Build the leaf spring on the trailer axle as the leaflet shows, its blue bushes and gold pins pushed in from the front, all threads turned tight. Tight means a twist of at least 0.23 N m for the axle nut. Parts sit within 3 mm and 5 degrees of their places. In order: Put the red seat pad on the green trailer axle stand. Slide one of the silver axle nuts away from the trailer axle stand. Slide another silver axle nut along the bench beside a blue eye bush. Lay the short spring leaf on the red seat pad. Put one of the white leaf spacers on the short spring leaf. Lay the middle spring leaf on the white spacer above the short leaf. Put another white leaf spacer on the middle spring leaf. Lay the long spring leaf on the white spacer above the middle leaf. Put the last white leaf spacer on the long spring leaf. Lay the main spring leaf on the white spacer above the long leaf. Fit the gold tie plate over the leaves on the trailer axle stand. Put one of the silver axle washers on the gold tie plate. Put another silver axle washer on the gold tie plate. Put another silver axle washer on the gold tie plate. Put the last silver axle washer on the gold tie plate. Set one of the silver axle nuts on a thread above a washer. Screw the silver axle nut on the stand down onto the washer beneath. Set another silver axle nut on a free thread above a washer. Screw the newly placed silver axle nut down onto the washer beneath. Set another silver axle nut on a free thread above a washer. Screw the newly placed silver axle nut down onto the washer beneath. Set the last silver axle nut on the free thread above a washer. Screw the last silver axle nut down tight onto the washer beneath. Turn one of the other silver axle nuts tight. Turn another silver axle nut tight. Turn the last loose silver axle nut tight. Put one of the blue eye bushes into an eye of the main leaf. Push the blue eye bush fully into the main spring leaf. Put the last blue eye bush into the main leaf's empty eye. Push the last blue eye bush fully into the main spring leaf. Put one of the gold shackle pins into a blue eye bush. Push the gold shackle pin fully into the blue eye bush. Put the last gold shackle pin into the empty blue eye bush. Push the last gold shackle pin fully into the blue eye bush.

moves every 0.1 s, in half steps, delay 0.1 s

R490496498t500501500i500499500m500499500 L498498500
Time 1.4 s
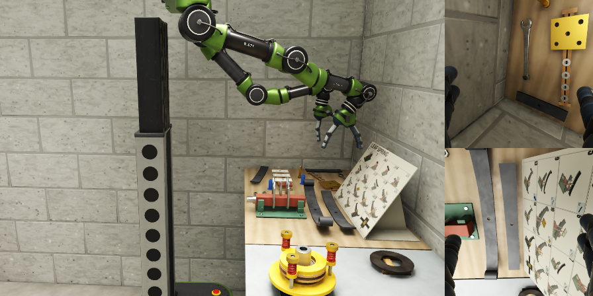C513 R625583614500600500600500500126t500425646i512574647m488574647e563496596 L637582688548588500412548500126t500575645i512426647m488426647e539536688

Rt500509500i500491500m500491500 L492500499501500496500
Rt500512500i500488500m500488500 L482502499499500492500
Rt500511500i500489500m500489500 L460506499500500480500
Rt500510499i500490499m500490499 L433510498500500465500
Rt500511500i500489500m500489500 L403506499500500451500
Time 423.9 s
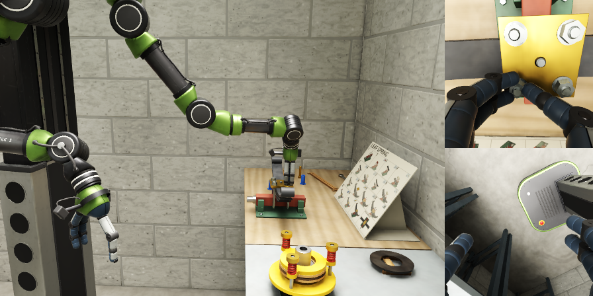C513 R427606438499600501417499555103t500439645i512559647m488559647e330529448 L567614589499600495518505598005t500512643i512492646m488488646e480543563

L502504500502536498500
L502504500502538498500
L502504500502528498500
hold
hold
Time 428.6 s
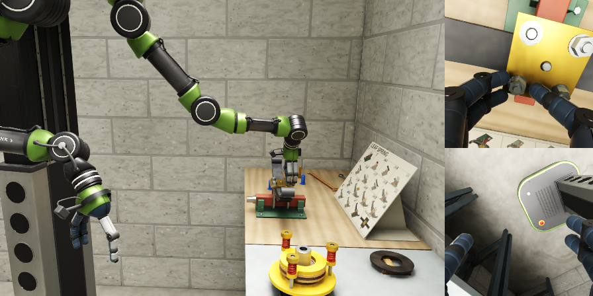C513 R428606438499600501417499555103t500439645i512559647m488559647e329529448 L567614589501600497491503600020t500519645i512482647m488482646e484540563

Lt500496500i500505500m500504500
Li500505500m500504500
Lt500502501i500500499m500504501
Li500499500m500504501
Lm500505500
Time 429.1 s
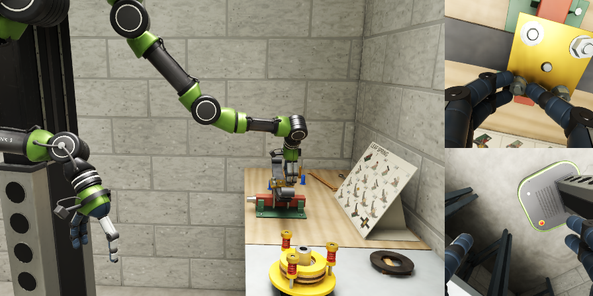C513 R427606438499600501417499555103t500439645i512559647m488559647e330529448 L567614589501600497491503600013t500516645i512486647m488487647e485539563

Lm500506499
Lm500506500
Lt500493497i500507497m500506497
Lt500478489i500518492m500517491
Lt500466479i500528485m500527483
Lt500465477i500529484m500530481
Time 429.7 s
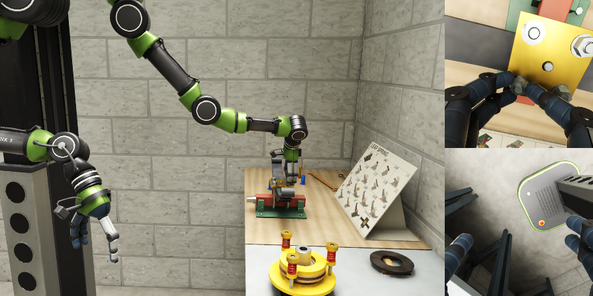C513 R428606438499600501417499555103t500439645i512559647m488559647e330529448 L568614589501600497491504600008t500514644i512487646m488491647e485539563

Lt500471483i500525487m500525486
Lt500474485i500524488m500523487
Lt500471482i500527486m500526484
Lt500468479i500529484m500528482
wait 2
L496500500502508502500
L496502500502518502500
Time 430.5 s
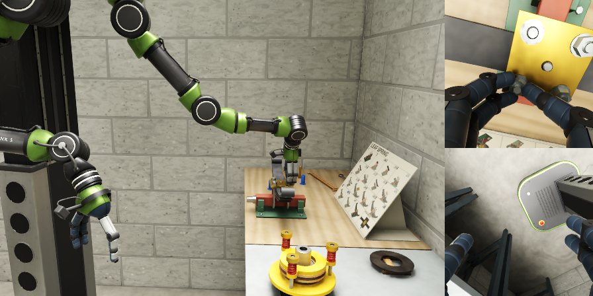C513 R428606438499600501417499555103t500439645i512559647m488559647e329528448 L568615589501600496491504600005t500512643i512488645m488492646e484540563

L498504500502542502500
L498504498502562500500
L498502500502570500500
L496502500502564500500t500469480i500530484m500526484
L496502500502542500500
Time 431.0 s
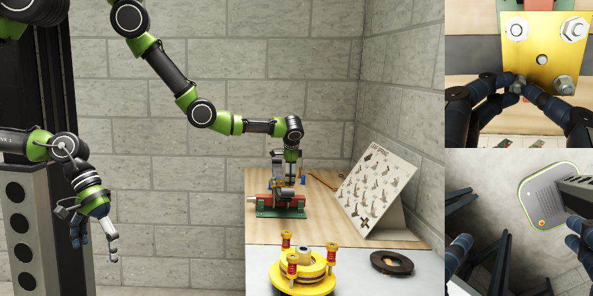C513 R427606438499600501417499555103t500439645i512559647m488559647e329529448 L568615589500600496521504598004t500512643i512487645m488495645e480543563

L496502500502522500500
Li500531483m500522486
hold
hold
L494500500t500483492i500517493m500511494
L494496500t500501500i500501500m500501500
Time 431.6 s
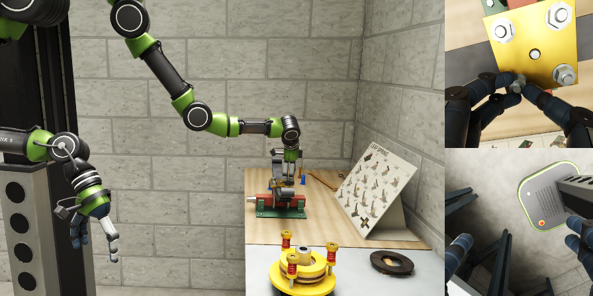C513 R428606438499600501417499555103t500439645i512559647m488559647e330529448 L568615589499600496538504592003t500512643i512487646m488496644e477545563

Lt500501500i500499500m500499500
Lt500502500i500497500m500497500
Lt500502500i500497500m500496500
Lt500506500i500495500m500489500
L496496502t500508501i500495500m500484501
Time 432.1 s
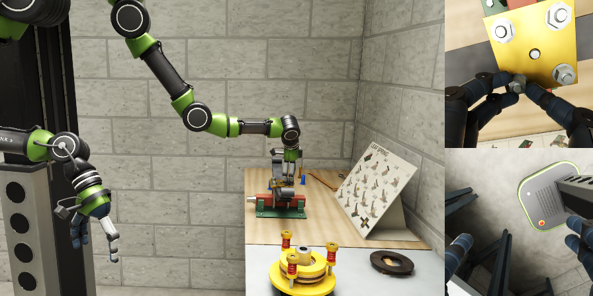C513 R428606438499600501417499555103t500439645i512559647m488559647e329529448 L568614589499600497538503592011t500516643i512483646m488493645e477545563

L496494502t500506501i500497500m500483501
L498490500t500502501m500490501
L498486500m500498501
L498488498t500500501
Lt500500501
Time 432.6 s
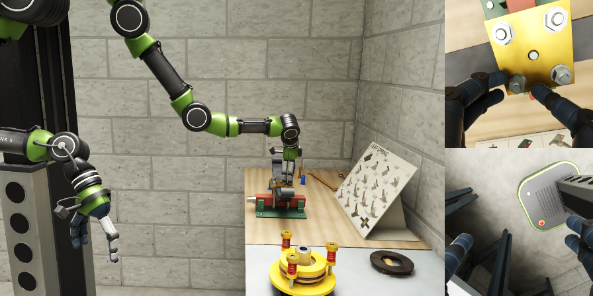C513 R428606438499600501417499555103t500439645i512559647m488559647e330529448 L567613589499600497538503592027t500522645i512479646m488477646e476546563

Li500500501
Lm500501500
L498498500
hold
L498498500500496500500
L498498500500488500500
L498502500500482500500
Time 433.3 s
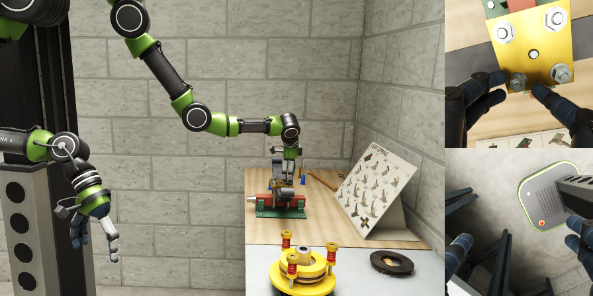C513 R428606438499600501417499555103t500439645i512559647m488559647e330529448 L568613589499600497537503593026t500522645i512479647m488479647e476546563

L496508500500484500500
L496512500500488500500
hold
hold
hold
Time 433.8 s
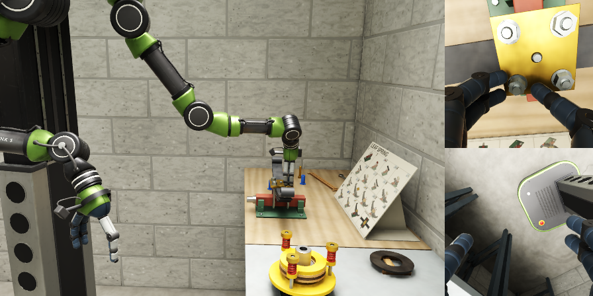C513 R428606438499600501417499555103t500439645i512559647m488559647e330529448 L567614589499600497529503596026t500522645i512479647m488479647e478544563

Lt500495500i500506500m500505500
hold
Lt500495500i500506500m500505500
Lt500495500i500506499m500505500
Lt500501500i500506499m500505500
Lt500501500i500501500m500505500
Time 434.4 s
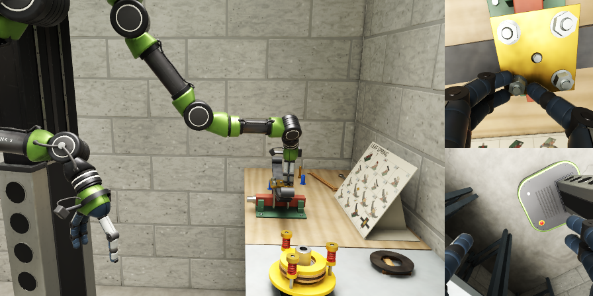C513 R428606438499600501417499555103t500439645i512559647m488559647e330529448 L567614589499600497529503596015t500517645i512485647m488484647e478544563

Lm500505500
Lm500505500
Lt500497499i500504499m500503499
Lt500485494i500513495m500512495
Lt500472485i500523488m500522488
Lt500465477i500530483m500529482
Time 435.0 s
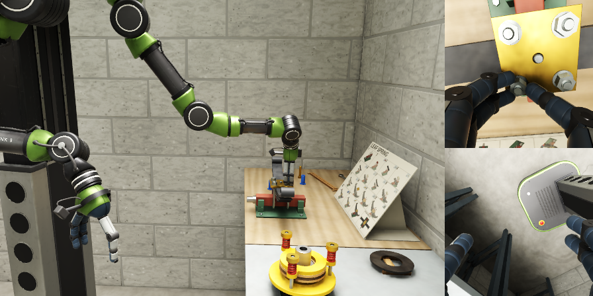C513 R428606438499600501417499555103t500439645i512559647m488559647e330529448 L567614589499600497529503596008t500514644i512488646m488490647e478544562

Lt500471482i500526486m500525485
Lt500477487i500522489m500521488
Lt500474485i500525487m500524487
Lt500475485i500524487
Lt500478488i500522489m500521489
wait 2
L498500500502506500500
L498504500502514500500
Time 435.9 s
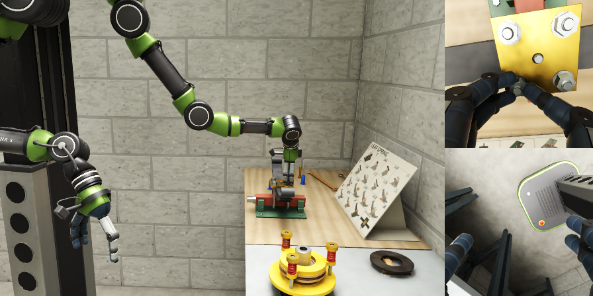C513 R428606438499600501417499555103t500439645i512559647m488559647e330529448 L567614589499600496529504596006t500513643i512489646m488490646e478544563

L498504500502534498500
L498504500502552498500t500476487i500523488m500522488
L498504502502560498500t500473484i500526486m500525486
L498504502502554500500t500470481i500529483m500527484
L498504502502536500500t500468479i500531482m500527483
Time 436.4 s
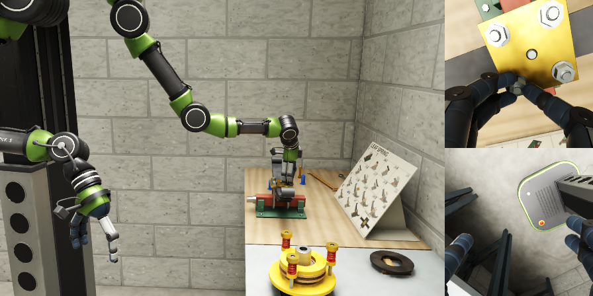C513 R427606438499600501417499555103t500439645i512559647m488559647e330529448 L568615589498600496551504586006t500513643i512488646m488492646e475546563

hold
Lt500469480
hold
hold
L496504502502516498500
L496504502502530498500
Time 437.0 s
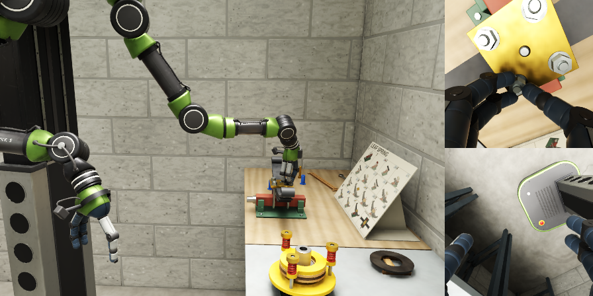C513 R427606438499600501417499555103t500439645i512559647m488559647e330529448 L568615589497600497563504577005t500512643i512488646m488493646e474547563

L496504502502552498500i500533481m500526484
L496504502502564498500i500532482m500525484
L496504502502564498500
L496504502502554498500
L496504504502534498500i500534480m500521487
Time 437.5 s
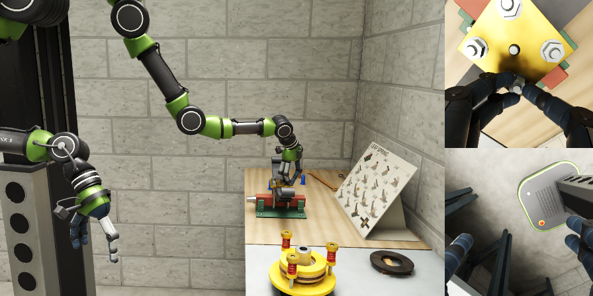C513 R427606438499600501417499555103t500439645i512559647m488559647e330529448 L568615589497600497585504553004t500512643i512487646m488495645e471549564

L496504504502518498500
Lt500472483i500537479
Lt500477487i500538477
Lt500477485i500517490m500512493
Li500510495
